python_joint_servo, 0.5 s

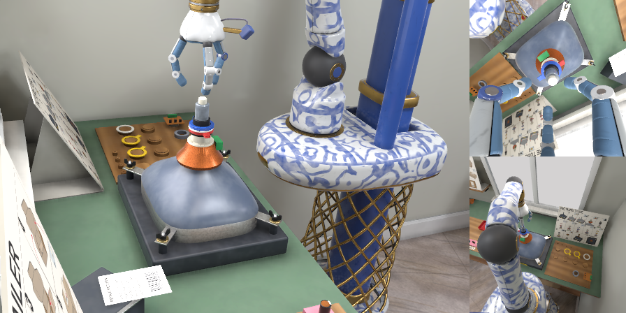R joints -9 10 12 94 -1 76 -4, 449 143 329, -1 1 -100, 90 43 0, 60, tips 0 -38 147, 33 19 147, -33 19 147. Torso joints 495. Base. Camera 819 1152 711, -37 -81 -46, -92 38 8
arm.servo_j([-0.161, 0.172, 0.212, 1.646, -0.025, 1.329, -0.071])
arm.gripper.move(0.060)
arm.move_thumb(0.000, -0.038, 0.147)
arm.move_index(0.033, 0.019, 0.147)
arm.move_middle(-0.033, 0.019, 0.147)
torso.move(0.495)
base.move(0.000, 0.000, 0.000)

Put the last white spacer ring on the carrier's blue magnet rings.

arm.servo_j([-0.017, 0.138, 0.114, 1.655, -0.011, 1.353, -0.246])
